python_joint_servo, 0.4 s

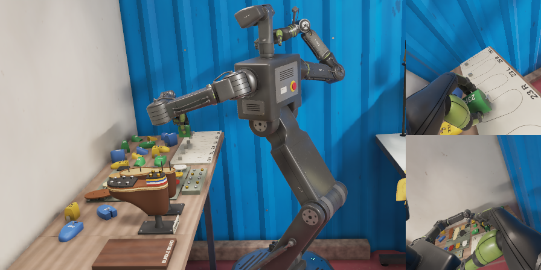R joints 131 118 -57 139 -21 71 -117, 130 -208 485, -11 91 -40, 98 16 8, 96, tips 15 -12 123, 21 106 124, 4 106 125, -13 107 122, -28 104 102. L joints 71 41 -80 101 85 -53 -2, 467 62 101, -12 -8 -99, -50 86 -1, 34, tips 15 -23 124, 24 -72 125, 6 -72 125, -10 -43 56, -22 -42 51. Torso joints 460. Base. Camera -924 1642 694, 60 -74 -29, -79 -61 -9
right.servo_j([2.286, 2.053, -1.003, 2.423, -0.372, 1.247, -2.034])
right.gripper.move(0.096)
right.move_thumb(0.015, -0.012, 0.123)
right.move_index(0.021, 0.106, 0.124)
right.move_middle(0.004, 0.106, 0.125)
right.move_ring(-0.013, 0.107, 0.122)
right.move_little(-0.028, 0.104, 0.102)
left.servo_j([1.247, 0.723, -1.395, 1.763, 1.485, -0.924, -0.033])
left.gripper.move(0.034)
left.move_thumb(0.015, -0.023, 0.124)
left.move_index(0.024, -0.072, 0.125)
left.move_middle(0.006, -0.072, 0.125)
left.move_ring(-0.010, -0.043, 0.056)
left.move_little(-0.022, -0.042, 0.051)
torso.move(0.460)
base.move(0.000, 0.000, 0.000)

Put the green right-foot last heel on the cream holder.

left.servo_j([1.225, 0.724, -1.400, 1.757, 1.468, -0.901, -0.045])
left.gripper.move(0.019)
left.move_thumb(0.018, -0.051, 0.115)
left.move_index(0.022, -0.056, 0.121)
left.move_middle(0.006, -0.059, 0.121)
left.move_little(-0.021, -0.042, 0.051)
